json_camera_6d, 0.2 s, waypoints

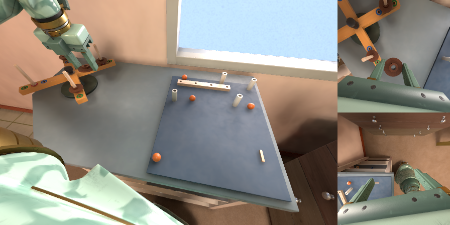R 455 117 131, 0 61 79, 5 79 -61, 110. L -267 -151 430, 0 44 90, 99 10 -5, 46. Base. Head 30 52. Camera 433, 0 -62 -79
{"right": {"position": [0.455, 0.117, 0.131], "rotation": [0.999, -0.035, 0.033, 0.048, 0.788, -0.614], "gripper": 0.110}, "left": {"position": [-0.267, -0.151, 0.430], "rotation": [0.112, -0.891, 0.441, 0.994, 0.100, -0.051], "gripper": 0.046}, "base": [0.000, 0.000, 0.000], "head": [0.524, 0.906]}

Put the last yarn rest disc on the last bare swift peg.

{"right": {"position": [0.456, 0.117, 0.132], "rotation": [0.999, -0.035, 0.033, 0.048, 0.788, -0.614], "gripper": 0.110}, "left": {"position": [-0.323, -0.161, 0.433], "rotation": [-0.056, -0.907, 0.417, 0.997, -0.030, 0.069], "gripper": 0.036}, "base": [0.000, 0.000, 0.000], "head": [0.524, 0.907]}
